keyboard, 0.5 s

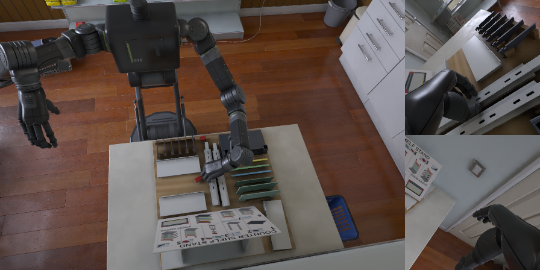R -423 702 401, 0 100 0, 15 0 -99, 96, tips 15 -12 123, 21 106 124, 4 106 125, -13 107 122, -28 104 102. L 92 1127 418, 0 100 -1, 99 0 14, 16, tips 15 -34 125, 21 -64 125, 4 -67 125, -13 -60 121, -27 -63 109. Base. Camera 1981, 4 88 48, 100 -4 0

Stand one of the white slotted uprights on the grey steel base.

R> f1 s2 L> r31 s1 x15 ring 0 1 0
